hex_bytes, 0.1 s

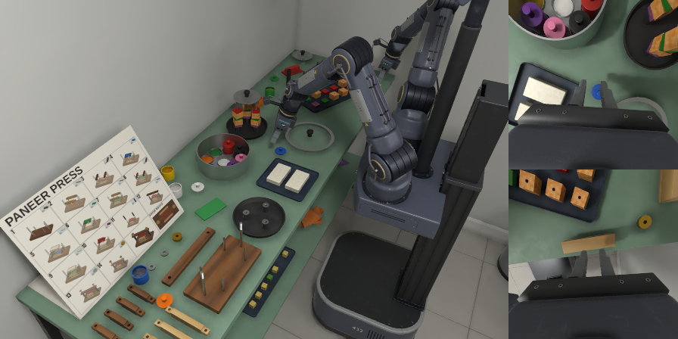R 588 971 1736, -18 98 11, 55 0 84, 22. L 86 979 1297, -33 94 5, 17 0 99, 26. Base. Camera 1067, 1 66 75, 100 -1 0

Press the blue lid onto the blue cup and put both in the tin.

800800800800800800CC279A84280C7FC81B801C2E800800800
